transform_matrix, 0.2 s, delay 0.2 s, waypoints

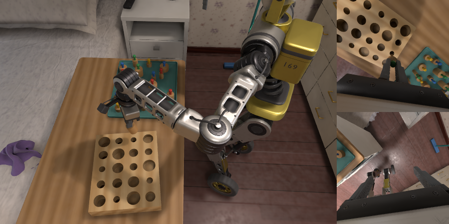R 379 -270 250, 0 0 -100, 0 -100 0, 110. L 373 500 187, 9 6 -99, 76 -65 3, 14. Base. Camera 13 878 923, 28 -53 -80, -89 -46 -1
right matrix: 1.000 -0.001 0.001 0.379 -0.001 -1.000 0.000 -0.270 0.001 0.000 -1.000 0.250; gripper: 0.110
left matrix: 0.645 0.759 0.090 0.373 0.757 -0.650 0.064 0.500 0.107 0.027 -0.994 0.187; gripper: 0.014
base: 0.000 0.000 0.000

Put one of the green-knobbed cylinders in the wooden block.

left matrix: 0.502 0.864 0.035 0.366 0.861 -0.504 0.065 0.574 0.074 -0.003 -0.997 0.187; gripper: 0.000
